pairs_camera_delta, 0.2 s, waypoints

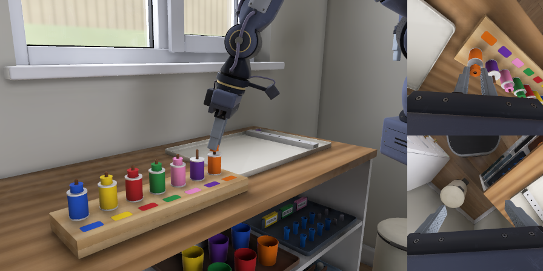R 602 -223 928, 0 97 23, -100 2 -8, 110. L 25 16 736, -26 92 28, -25 22 -94, 20. Base. Camera 289, 0 -97 -23

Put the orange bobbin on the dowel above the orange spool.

R: position x=+0 y=+0 z=+0 | L: position x=+1 y=+8 z=+2 rotation rx=+0.0 ry=-0.1 rz=+0.0 grip=-4 | base forward=+0 left=+0 turn_left=+0.0
